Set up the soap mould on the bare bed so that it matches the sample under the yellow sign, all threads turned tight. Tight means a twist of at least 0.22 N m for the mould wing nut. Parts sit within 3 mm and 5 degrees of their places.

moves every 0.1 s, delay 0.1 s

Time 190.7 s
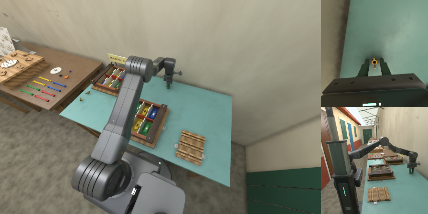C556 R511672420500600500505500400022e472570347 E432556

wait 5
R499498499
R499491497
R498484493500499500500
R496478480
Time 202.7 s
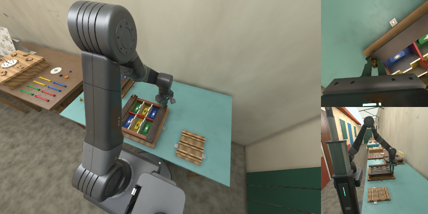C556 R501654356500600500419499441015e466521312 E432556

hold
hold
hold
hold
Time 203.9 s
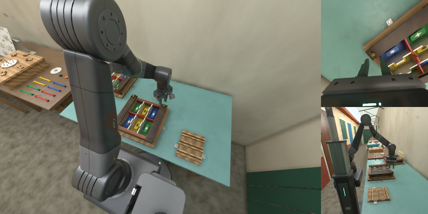C556 R497641357499600501421500439030e461515304 E432556

R442493516499486500500
R441502516500484500500
R441506515500483501500
R442508515500482501500
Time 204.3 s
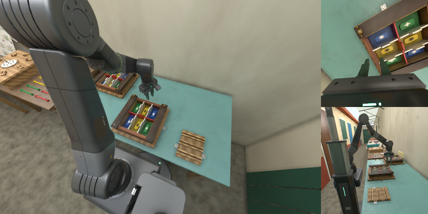C556 R474637364500600500436500423030e449513303 E432556

R442509516501481501500
R441510516500481501500
R441509516500480500500
R441509516501479500500
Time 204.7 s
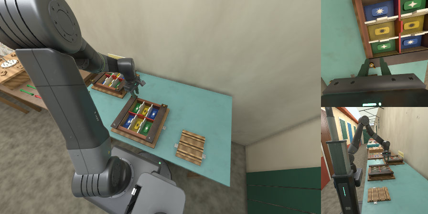C556 R448641371500600500460500408030e437515308 E432556

R441509516501479501500
R442509516500478501500
R442508516500478501500
R442508516500479501500
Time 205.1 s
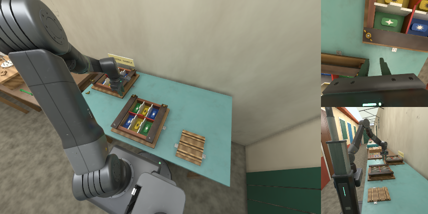C556 R422645378500600500492500400030e424520313 E432556

R442509516500479501500
R442509516500479501500
R443508515500480500500
R443508515501481500500
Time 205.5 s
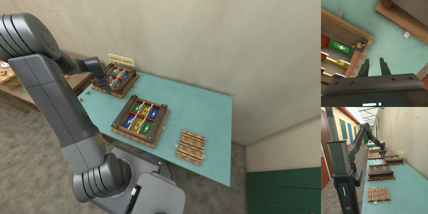C556 R397649385500600499524499403030e411528317 E432556

R442508515501481501500
R443508516500482501500
R443508516500484501500
R444509515500485501500
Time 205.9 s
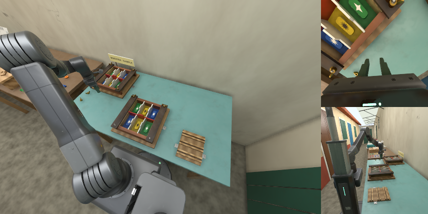C556 R371653392500600499551499414030e397540322 E432556

R447509514500487501500
R453510512501489501500
R463512509501492500500
R473513507500495500500
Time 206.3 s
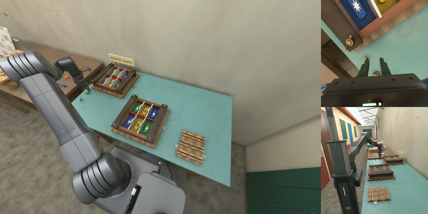C556 R347658399500600499567500426030e384556325 E432556

R485512504500497501500
R495510501
R500506499
R500502499
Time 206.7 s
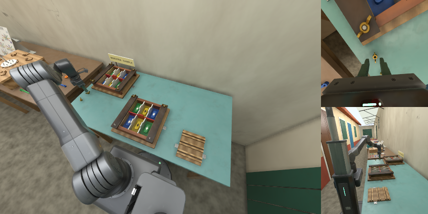C556 R340663401500600499571499430030e379565327 E432556

R500500499
hold
hold
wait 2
R502499498
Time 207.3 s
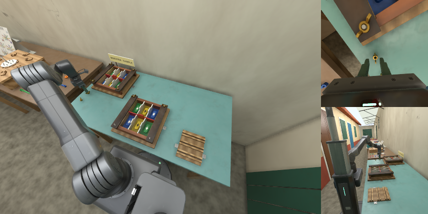C556 R339664401500600499571500430030e379565327 E432556

hold
hold
R501498499
hold
hold
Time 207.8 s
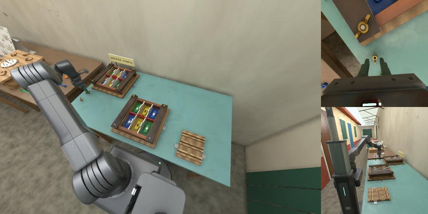C556 R340664401500600499571500430030e379565327 E432556

R501505499
R502511498
R501514498
R501513499
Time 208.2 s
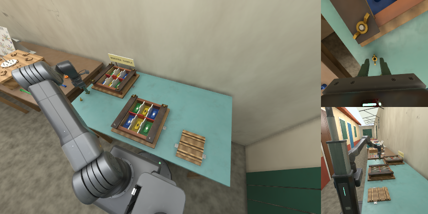C556 R340667401500600499571500430030e379566328 E432556

R500510499
R500505499501500500470
R500501499
hold
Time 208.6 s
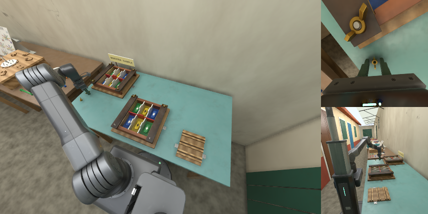C556 R340672401500600500571500430030e379569328 E432556

R501499499
hold
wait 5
R501498499
R502491497
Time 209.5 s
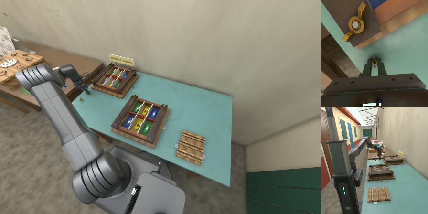C556 R340672401500600500571500430016e379569328 E432556

R505484494500499500500
R514481485
R525481474500498500500
R534481466500497500500
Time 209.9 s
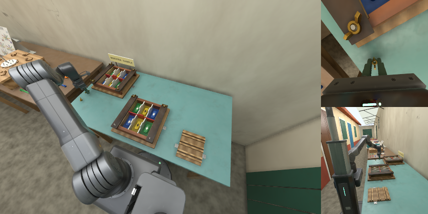C556 R343667398500600500572500430016e381561326 E432556

R539483461499497500500
R541486458499496499500
R542487458500496499500
R542487458500496500500
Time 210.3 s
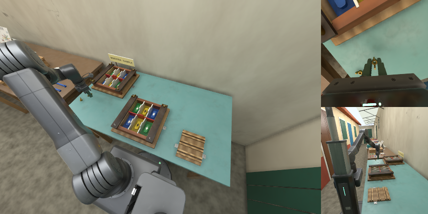C556 R359660382499600500575500434016e389541317 E432556

R541487458499495500500
R541487458499495499500
R542487458500495499500
R542487458500495500500
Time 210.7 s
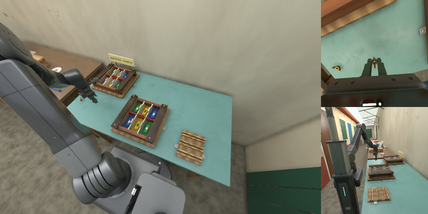C556 R377654364500600500580500440016e400525307 E432556

R541487458499495500500
R541487458499495499500
R541487458500495499500
R541488458500496500500
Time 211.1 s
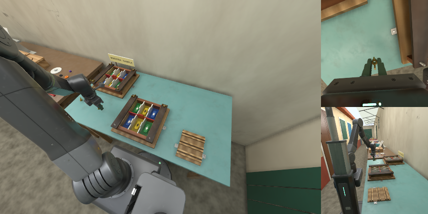C556 R396649346500600500584500446016e411514295 E432556

R541489459500496500500
R538491462500497499500
R533495466499498499500
R526501473499498499500
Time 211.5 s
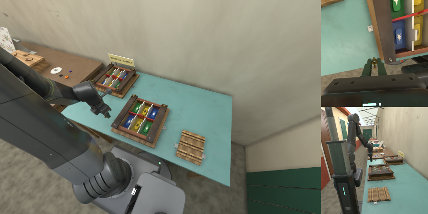C556 R414644328499600500587501451016e423505282 E432556

R519507480
R510510490
R503509497500500500500
R500506499
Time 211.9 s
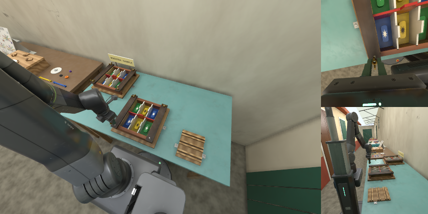C556 R422647320500600499588500453016e425504281 E432556

R499503499
hold
R500500500
hold
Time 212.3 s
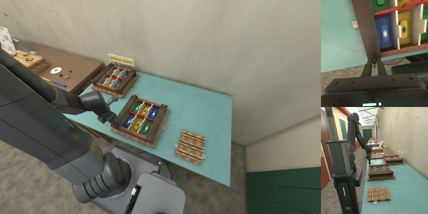C556 R422648320500600499588500453016e424505282 E432556

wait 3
R499500499
R499501500
hold
hold
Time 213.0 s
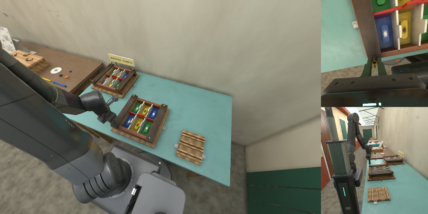C556 R422649320500600499588500453016e424505283 E432556

hold
R500500499
R500501499
R500503500
R500505500
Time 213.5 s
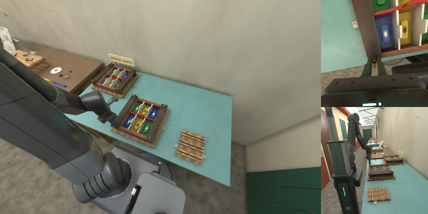C556 R422649320500600499588500453016e424506283 E432556

R500506499
R500506499
R500504499
R500503499
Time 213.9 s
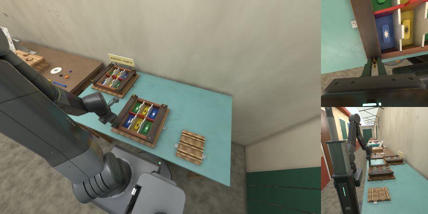C556 R422652320500600499588499453016e422507286 E432556

hold
hold
R500501500500525500500
R500501500501549500500
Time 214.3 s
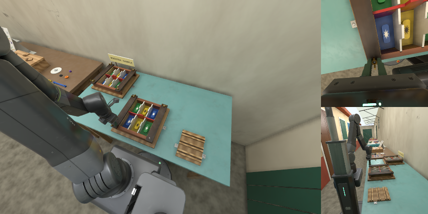C556 R422652320500600499586500449016e422507287 E432556

R500501500501557500500
R500501500500554500526
R500501500500534500500
R499501500501513500500
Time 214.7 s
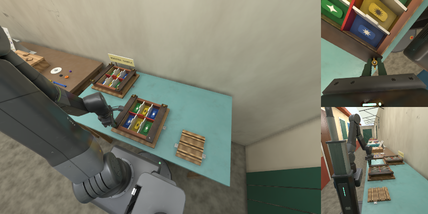C556 R422652320500600499524499403016e422507287 E432556

hold
R500501499500500500500
hold
R500499500
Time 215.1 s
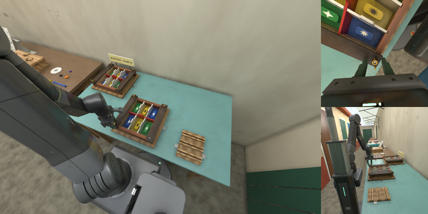C556 R422653320500600500519500402042e422507287 E432556

R499495503
R497491506
R488493505500497500500
R479497505500495500500
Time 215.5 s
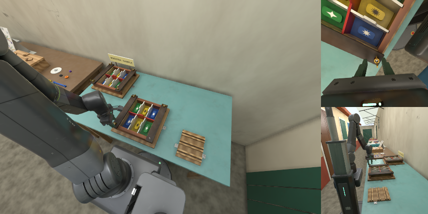C556 R421650322500600500520500402042e423507286 E432556

R481500510500494500500
R491500517500493500500
R504500520500494501500
R515500518500494501500
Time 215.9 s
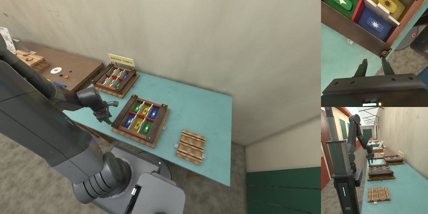C556 R415650327500600499529499404042e420508287 E432556

R523500509501493500500
R524500498501493499500
R518500487500493500500
R508499480500494500500
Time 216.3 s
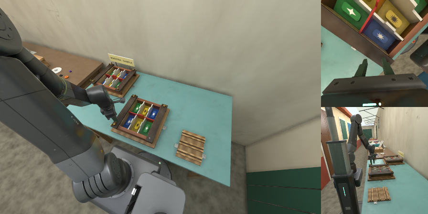C556 R424650329499600500539500408042e424508290 E432556

R496499477500494499500
R484500478500493499500
R476500485500493500500
R474500495499494500500
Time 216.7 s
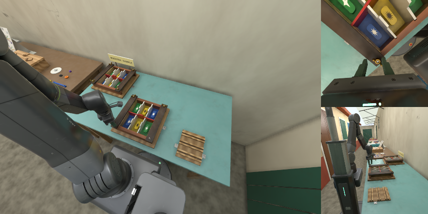C556 R420650321500600500548500412042e423506286 E432556

R479500508500494500500
R488500517500494500500
R500500521500494501500
R512500520500493501500
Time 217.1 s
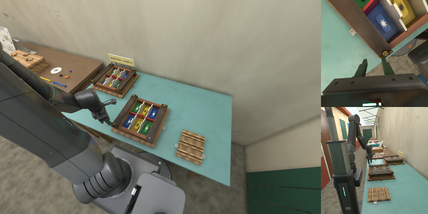C556 R414650326500600500556499417042e419508286 E432556

R520500513500493500500
R523500504500494500500
R519500491501494500500
R511499481501493499500
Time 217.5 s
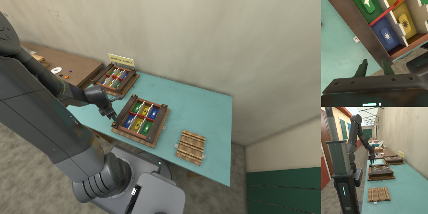C556 R422651330499600499563500423042e423508290 E432556

R499499475500493499500
R488500474500493500500
R480500480500494500500
R476500490499494500500
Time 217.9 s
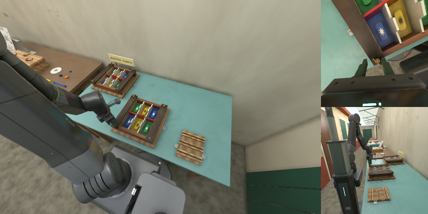C556 R420651320500600500571500430042e422507285 E432556

R478500504499494500500
R485500515500494500500
R497500521500493500500
R508500523500493500500
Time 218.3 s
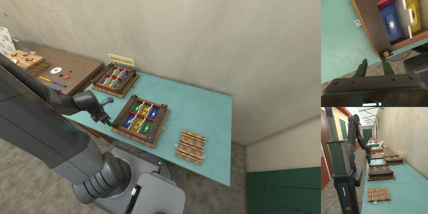C556 R412651323500600500578500437042e418507285 E432556

R516500517500494501500
R521499508501494501500
R520499494501493500500
R514500482500493499500
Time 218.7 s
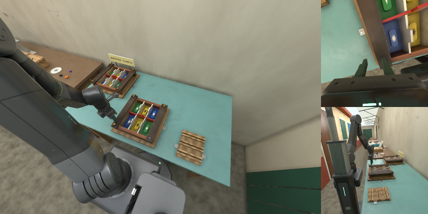C556 R419651329499600500583500445041e421508290 E432556

R504500475500494499500
R494500473500494500500
R484500476500493500500
R478499485500493500500
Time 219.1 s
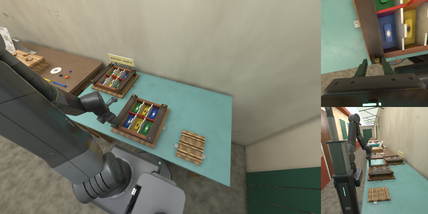C556 R419651319500600500589500454042e422507285 E432556

R479500499499494500500
R484500512499494500500
R492500521500494500500
R502500524500494500500
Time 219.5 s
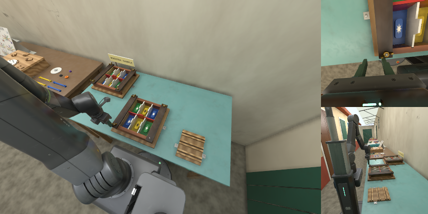C556 R412651321500600500593500463042e418507284 E432556

R513500520500494501500
R519500511500493501500
R520500497501493500500
R517500485501494499500
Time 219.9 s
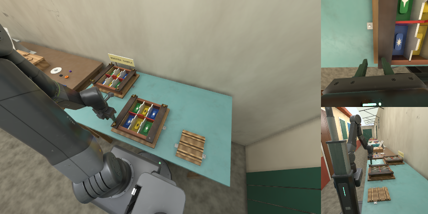C556 R417651327499600499596501472041e420508289 E432556

R509499476500494499500
R502500473500494500500
R503504484500496500500
R507507500500498500460
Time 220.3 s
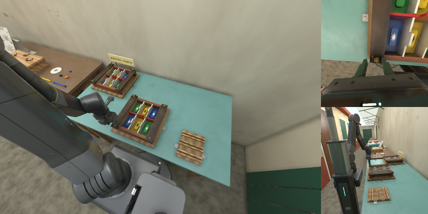C556 R420652318500600500598500481042e422507285 E432556

R506506505500500500460
R502502502500500500460
R500499499500500499500
R500499499500500499473
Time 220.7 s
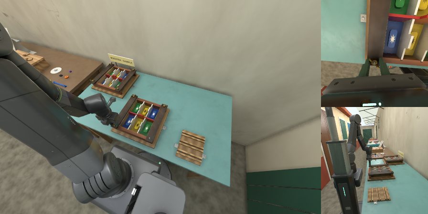C556 R422654320500600500598500482018e421508288 E432556

hold
R500500499500504500500
R500500499500520500500
R500500499500537500500
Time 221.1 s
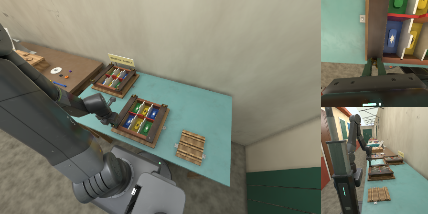C556 R422654320500600500597500475015e421508288 E432556

R500500499500544500500
R500499499500545500500
R500499499500546500500
R500499499500545500500
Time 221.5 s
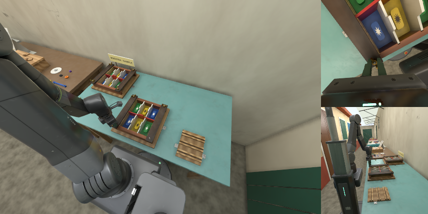C556 R422653320500600500561500421015e421508288 E432556

R500499499500540500500
R500499499500534500500
R500499499500528500500
R500499499500522500500
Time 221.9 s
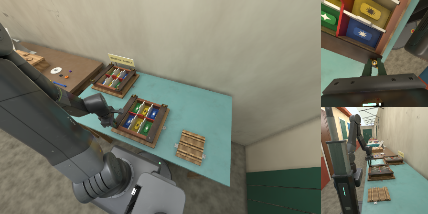C556 R422654320500600500509500400015e421508288 E432556

R500499499500513500500
hold
hold
R500499499500502500520
hold
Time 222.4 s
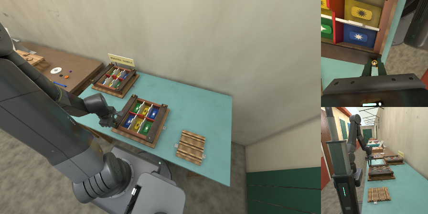C556 R422654320500600500495500400015e421508288 E432556

hold
hold
R500499500
R500492500
